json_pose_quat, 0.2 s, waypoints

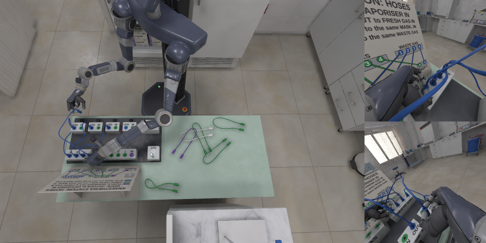R 625 -73 891, 35 76 -55, 91 -42 0, 3, tips 17 33 107, 18 58 109, 7 45 63, -10 43 56, -22 42 51. L 751 142 811, 18 -65 -74, -96 -26 0, 3, tips 20 -34 106, 21 -58 108, 7 -45 63, -10 -43 56, -22 -42 51. Base. Camera 556 657 1963, -28 -22 -93, -69 72 4
{"right": {"position": [0.625, -0.073, 0.891], "rotation": [0.257, -0.741, -0.473, -0.402], "gripper": 0.003, "thumb": [0.017, 0.033, 0.107], "index": [0.018, 0.058, 0.109], "middle": [0.007, 0.045, 0.063], "ring": [-0.010, 0.043, 0.056], "little": [-0.022, 0.042, 0.051]}, "left": {"position": [0.751, 0.142, 0.811], "rotation": [0.222, 0.741, -0.564, 0.288], "gripper": 0.003, "thumb": [0.020, -0.034, 0.106], "index": [0.021, -0.058, 0.108], "middle": [0.007, -0.045, 0.063], "ring": [-0.010, -0.043, 0.056], "little": [-0.022, -0.042, 0.051]}, "base": [0.000, 0.000, 0.000]}

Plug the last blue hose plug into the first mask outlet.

{"right": {"rotation": [0.256, -0.741, -0.474, -0.402], "gripper": 0.001, "thumb": [0.019, 0.049, 0.099], "index": [0.022, 0.040, 0.096], "middle": [0.007, 0.045, 0.062], "ring": [-0.011, 0.042, 0.056], "little": [-0.022, 0.042, 0.050]}, "left": {"position": [0.750, 0.142, 0.812], "rotation": [0.225, 0.740, -0.565, 0.288], "gripper": 0.004, "thumb": [0.020, -0.032, 0.107], "index": [0.018, -0.059, 0.108]}}
